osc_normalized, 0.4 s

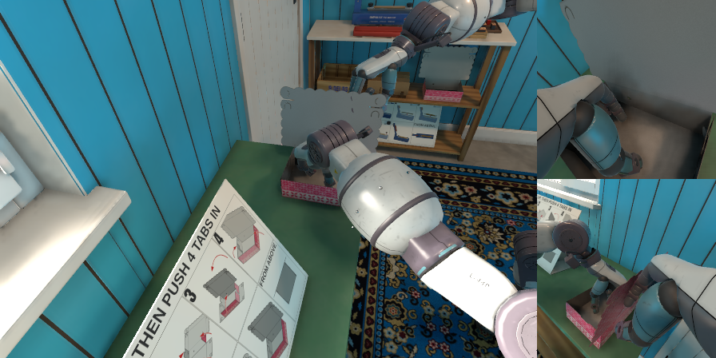R 664 -101 922, 5 39 -92, 92 34 20, 16, tips 21 33 153, 23 83 155, 9 55 93. L 770 -1 760, -13 -16 -98, -78 62 1, 42, tips 22 -15 153, 21 -99 154, 8 -54 93. Base. Camera 658 679 1391, 26 -69 -68, -95 -29 -8

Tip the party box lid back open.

[0.003, 0.257, 0.002, 0.000, 0.000, 0.000, 0.74, 0.000, 0.000, 0.000, 0.000, 0.000, 0.000, 0.000, 0.000, 0.000, 0.000, 0.000, 0.000, 0.000, 0.000, 0.000, 0.30, 0.000, 0.000, 0.000, 0.000, -0.007, -0.001, 0.000, 0.000, 0.000, 0.000, 0.000, 0.000]
